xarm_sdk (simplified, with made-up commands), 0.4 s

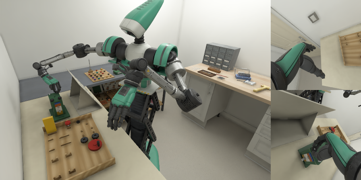R 334 -552 1031, 0 -1 -100, -25 97 -1, 16, tips 14 32 124, 24 62 125, 5 63 125, -10 40 59, -21 40 53. L 495 226 1234, 0 0 -100, -100 0 0, 96, tips 15 12 123, 21 -106 124, 4 -106 125, -13 -107 122, -28 -104 102. Base. Camera 874 546 1631, -73 -48 -48, -55 83 2
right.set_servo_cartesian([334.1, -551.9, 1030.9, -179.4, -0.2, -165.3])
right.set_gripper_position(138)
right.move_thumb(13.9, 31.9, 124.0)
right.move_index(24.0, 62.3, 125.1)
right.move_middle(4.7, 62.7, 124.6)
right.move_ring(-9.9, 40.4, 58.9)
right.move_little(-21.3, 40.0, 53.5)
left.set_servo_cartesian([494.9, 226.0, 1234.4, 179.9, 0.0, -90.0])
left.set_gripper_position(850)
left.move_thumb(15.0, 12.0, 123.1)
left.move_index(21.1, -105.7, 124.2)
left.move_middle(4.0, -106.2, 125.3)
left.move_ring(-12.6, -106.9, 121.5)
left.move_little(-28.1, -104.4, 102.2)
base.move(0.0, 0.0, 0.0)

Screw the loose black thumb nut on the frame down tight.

right.set_servo_cartesian([333.7, -550.8, 1030.5, -179.7, 0.1, -195.0])
right.set_gripper_position(6)
right.move_thumb(19.2, 66.9, 107.6)
right.move_index(20.8, 44.8, 118.6)
right.move_middle(5.0, 46.6, 117.2)
right.move_ring(-9.9, 41.7, 56.8)
right.move_little(-21.2, 40.9, 52.2)
left.set_servo_cartesian([494.8, 226.4, 1234.4, 179.9, 0.0, -90.0])
base.move(0.0, 0.1, 0.0)
